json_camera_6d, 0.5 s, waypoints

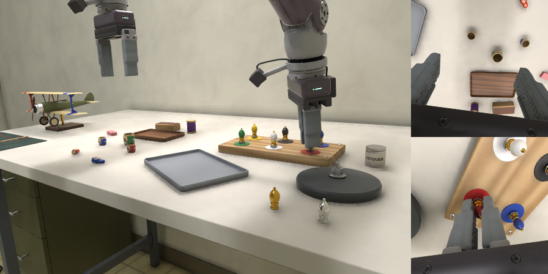R 202 4 613, 16 93 34, -4 -33 94, 12. L -197 -150 723, 4 98 21, -71 -12 70, 94. Camera 188, -4 -98 -21
{"right": {"position": [0.202, 0.004, 0.613], "rotation": [-0.986, 0.164, 0.017, -0.039, -0.334, 0.942], "gripper": 0.012}, "left": {"position": [-0.197, -0.150, 0.723], "rotation": [-0.706, 0.180, -0.685, -0.706, -0.120, 0.698], "gripper": 0.094}}

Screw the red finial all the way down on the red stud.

{"right": {"position": [0.202, 0.004, 0.613], "rotation": [-0.399, -0.263, 0.878, 0.902, -0.283, 0.325], "gripper": 0.000}, "left": {"position": [-0.197, -0.150, 0.723], "rotation": [-0.706, 0.181, -0.684, -0.706, -0.120, 0.698], "gripper": 0.094}}
